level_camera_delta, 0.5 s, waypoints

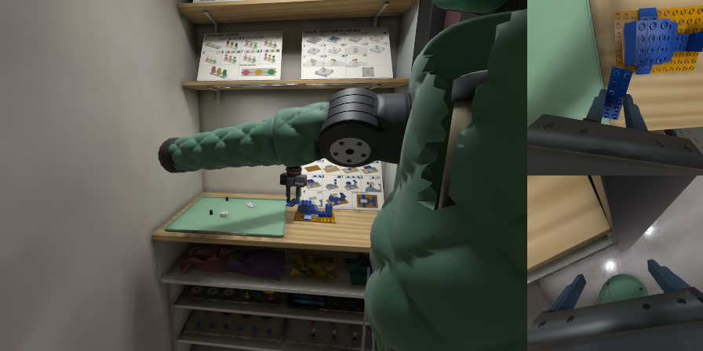R 586 448 781, 11 94 32, 95 0 -32, 110. L 131 370 1118, 0 100 0, 90 0 -44, 31. Base. Camera 472, 0 22 98, 100 0 0

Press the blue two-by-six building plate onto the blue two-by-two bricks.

R500500500500500500500 L628500537500475500490 B500500500
